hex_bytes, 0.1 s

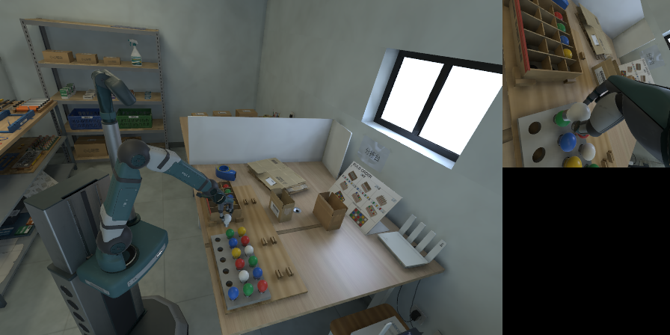R -39 838 920, 12 98 -18, 60 7 79, 25, tips 15 19 124, 15 73 126, 6 44 63. Base. Camera 1761, 5 51 86, 100 -10 0

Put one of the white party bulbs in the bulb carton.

86591A7DE7F97FA7B0E68800800800800800800800800800800800800
